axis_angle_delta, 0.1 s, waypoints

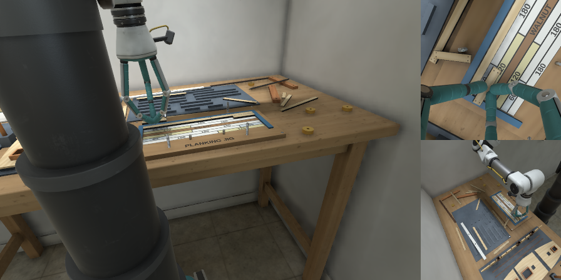R 265 -88 868, 8 -3 -100, -99 11 -8, 2, tips 0 -12 199, 3 3 199, -5 3 199. Base. Camera -240 -78 1070, 84 -25 -49, -32 -95 -6

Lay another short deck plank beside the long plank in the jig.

position: 0.1 0.0 0.0; rotation: 0.57 -0.59 0.58 0.3; gripper: 0.7; thumb: 0.0 1.3 -0.5; index: -1.7 -1.1 -0.9; middle: 1.7 -1.0 -0.8
base: 0.0 0.0 0.0
